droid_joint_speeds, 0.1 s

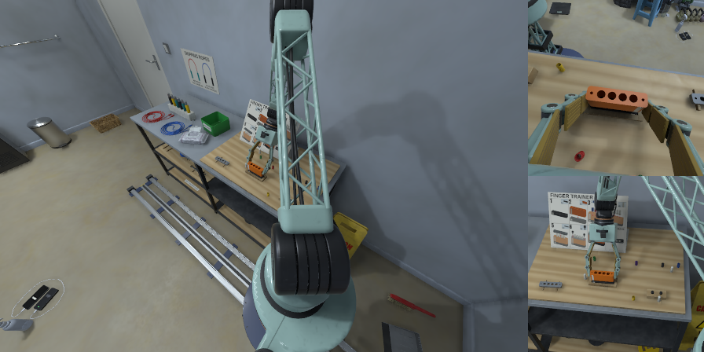R joints 52 57 101 26 53 17, 521 -429 78, 0 56 -83, 100 0 0, 113. Torso joints 233. Base. Camera 27 148 860, 40 -52 -75, -80 -60 0

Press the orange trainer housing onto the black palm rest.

[0.00, 0.05, -0.02, 0.01, -0.03, -0.02, 0.43, 0.000, 0.000, 0.000, 0.00]
